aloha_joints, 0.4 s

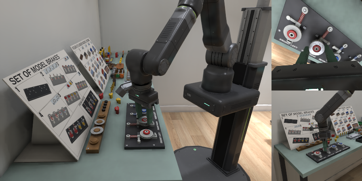R joints -19 48 86 1 53 3, 539 95 48, -11 -3 -99, 26 -96 0, 45. Torso joints 472. Base. Camera 825 612 405, -40 -83 -38, -90 43 0
[-0.325, 0.835, 1.505, 0.011, 0.917, 0.051, 0.41, 0.472, 0.000, 0.000, 0.000]

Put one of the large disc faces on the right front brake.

[-0.325, 0.822, 1.541, 0.015, 0.866, 0.049, 0.32, 0.472, 0.000, 0.000, 0.000]
